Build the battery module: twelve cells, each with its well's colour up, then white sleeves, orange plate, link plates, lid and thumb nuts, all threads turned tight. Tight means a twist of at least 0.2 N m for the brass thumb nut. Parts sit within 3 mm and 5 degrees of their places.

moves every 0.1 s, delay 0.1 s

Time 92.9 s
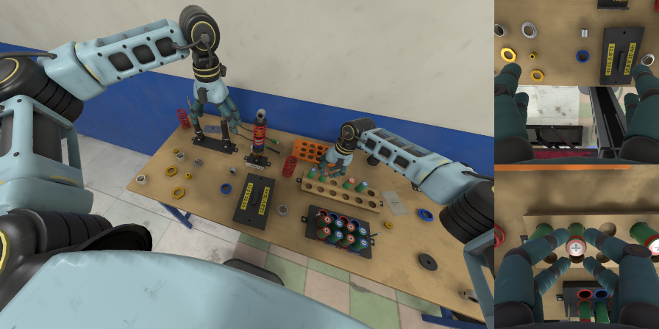C555 R582645342500600500595500467014t519485631i519515631m481515631r481485631e599570270 L476587349500600500595500469112t519566631i519434631m481434631r481566631e410544311

hold
hold
R499508498t500505500i500494500m500495500r500505500
R498517497
R498522497t500505500i500494500m500495500r500505500
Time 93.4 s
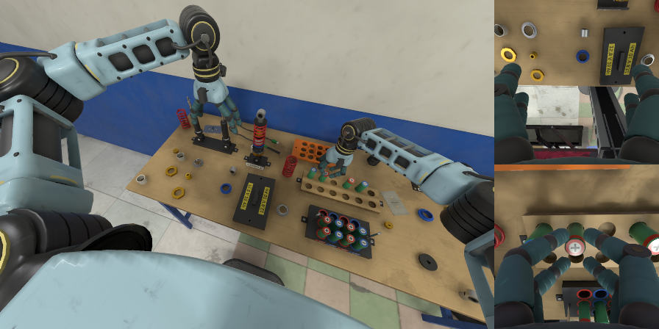C555 R582646342500600500595500467010t519487631i519513631m481513631r481487631e598571270 L476587349500600500595500469112t519566631i519434631m481434631r481566631e410544311

R499520498t500505500i500494500m500495500r500505500
Rt500505500i500494500m500495500r500505500
R500502499t500505500m500495500r500505500
R500485498t500502499i500497499m500498499r500502499
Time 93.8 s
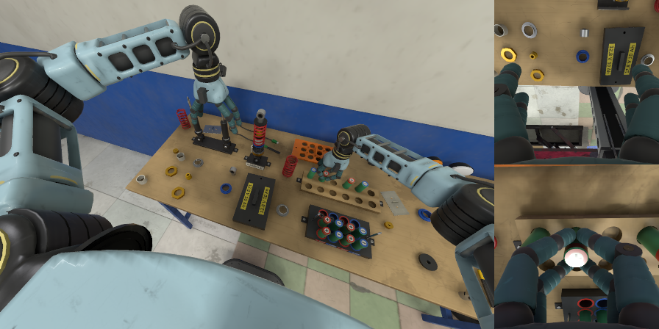C555 R581652342500600500595500467000t519493631i519507632m481508631r481492631e597573270 L476587349500600500595500469112t519566631i519434631m481434631r481566631e410544311

R499468495t500506497i500490495m500492496r500508496
R496456483t500510495i500484492m500485493r500514493
R493452467t500512494i500481490m500483491r500517491
R489463448m500484492r500516492
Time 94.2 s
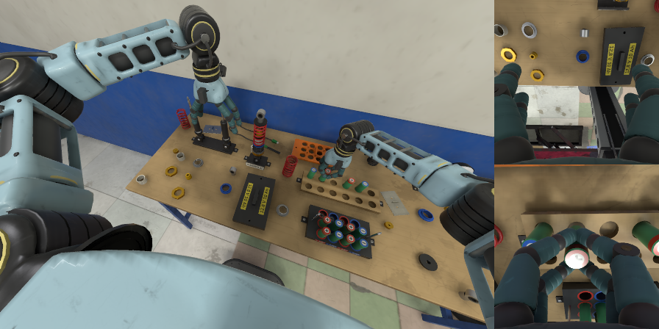C555 R581643340500600500595500467000t519494631i519506631m481505630r481494630e603568266 L476587348500600500595500469112t519566631i519434631m481434631r481566631e410544311

R486477434
R484489425
R483497423e532493455
R484507430
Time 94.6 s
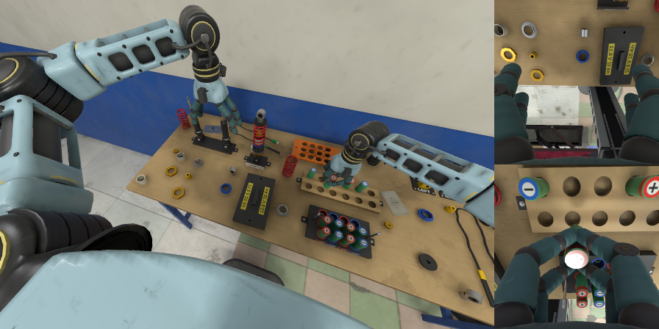C555 R577636322500600501595500467000t519495630i519505631m481505630r481494630e615565254 L476587349500600500595500469112t519566631i519434631m481434631r481566631e410544311

R486517441
R490524460
R494525476
R497518489
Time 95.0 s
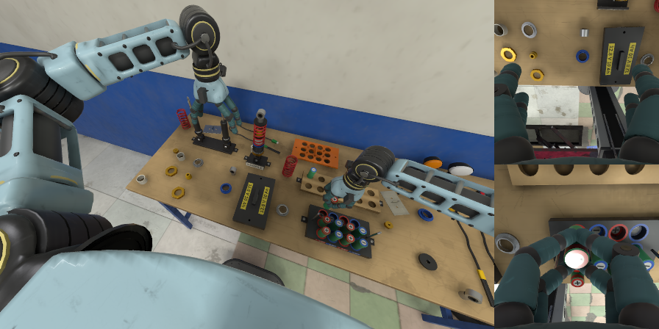C555 R573641305500600501595500467000t519495630i519505631m481505630r481494630e619566246 L476587349500600500595500469112t519566631i519434631m481434631r481566631e410544312

hold
hold
hold
hold
